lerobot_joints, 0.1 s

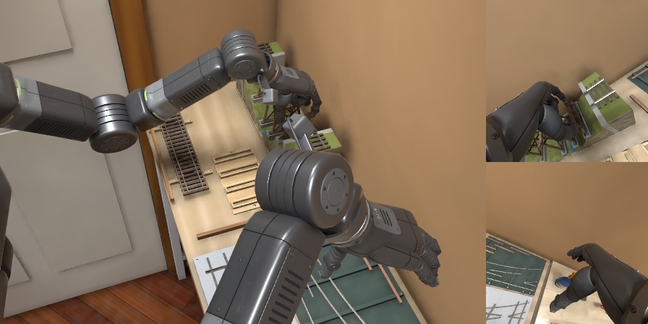R joints 97 34 -73 88 -114 89 -130, 571 -158 361, 0 0 -100, 100 0 0, 96, tips 15 -12 123, 21 106 124, 4 106 125, -13 107 122, -28 104 102. L joints 37 20 -4 86 14 -81 11, 602 336 127, 7 1 -100, -98 -17 -8, 34, tips 15 -14 124, 15 -81 125, 6 -45 63, -10 -42 56, -22 -42 51. Torso joints 383. Base. Camera 365 -481 964, 9 64 -76, 99 -15 -1
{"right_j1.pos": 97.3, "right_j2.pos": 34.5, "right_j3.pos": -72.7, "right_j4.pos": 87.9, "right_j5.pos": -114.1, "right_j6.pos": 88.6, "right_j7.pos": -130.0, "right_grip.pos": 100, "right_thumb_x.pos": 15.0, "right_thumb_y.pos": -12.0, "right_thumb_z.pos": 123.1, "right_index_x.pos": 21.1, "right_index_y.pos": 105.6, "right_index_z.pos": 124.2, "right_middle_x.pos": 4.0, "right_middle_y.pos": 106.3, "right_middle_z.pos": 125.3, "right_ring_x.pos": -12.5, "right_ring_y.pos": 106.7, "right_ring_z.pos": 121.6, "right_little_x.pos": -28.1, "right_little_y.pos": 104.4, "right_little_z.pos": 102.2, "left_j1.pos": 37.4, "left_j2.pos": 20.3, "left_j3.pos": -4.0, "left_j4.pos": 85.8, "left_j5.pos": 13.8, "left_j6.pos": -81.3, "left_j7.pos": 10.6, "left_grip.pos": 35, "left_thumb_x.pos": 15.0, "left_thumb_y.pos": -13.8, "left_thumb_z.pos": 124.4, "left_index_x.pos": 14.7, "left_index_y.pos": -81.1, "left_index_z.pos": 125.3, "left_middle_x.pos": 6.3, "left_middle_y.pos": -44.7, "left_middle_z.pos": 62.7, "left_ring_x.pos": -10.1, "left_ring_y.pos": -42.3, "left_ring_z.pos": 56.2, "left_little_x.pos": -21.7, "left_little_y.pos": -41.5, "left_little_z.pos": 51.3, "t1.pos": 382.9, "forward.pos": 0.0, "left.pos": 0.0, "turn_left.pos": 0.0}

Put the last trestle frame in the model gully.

{"right_j1.pos": 97.3, "right_j2.pos": 34.5, "right_j3.pos": -72.7, "right_j4.pos": 87.9, "right_j5.pos": -114.1, "right_j6.pos": 88.6, "right_j7.pos": -130.0, "right_grip.pos": 100, "right_thumb_x.pos": 14.9, "right_thumb_y.pos": -12.0, "right_thumb_z.pos": 123.1, "right_index_x.pos": 21.1, "right_index_y.pos": 105.6, "right_index_z.pos": 124.2, "right_middle_x.pos": 3.9, "right_middle_y.pos": 106.3, "right_middle_z.pos": 125.3, "right_ring_x.pos": -12.6, "right_ring_y.pos": 106.7, "right_ring_z.pos": 121.6, "right_little_x.pos": -28.2, "right_little_y.pos": 104.3, "right_little_z.pos": 102.2, "left_j1.pos": 36.9, "left_j2.pos": 20.3, "left_j3.pos": -4.0, "left_j4.pos": 85.7, "left_j5.pos": 13.6, "left_j6.pos": -80.4, "left_j7.pos": 10.6, "left_grip.pos": 19, "left_thumb_x.pos": 16.0, "left_thumb_y.pos": -31.8, "left_thumb_z.pos": 121.9, "left_index_x.pos": 16.5, "left_index_y.pos": -62.3, "left_index_z.pos": 122.5, "left_middle_x.pos": 6.3, "left_middle_y.pos": -44.7, "left_middle_z.pos": 63.1, "left_ring_x.pos": -10.2, "left_ring_y.pos": -42.6, "left_ring_z.pos": 55.8, "left_little_x.pos": -21.3, "left_little_y.pos": -41.2, "left_little_z.pos": 51.6, "t1.pos": 382.9, "forward.pos": -0.1, "left.pos": 0.2, "turn_left.pos": 0.0}
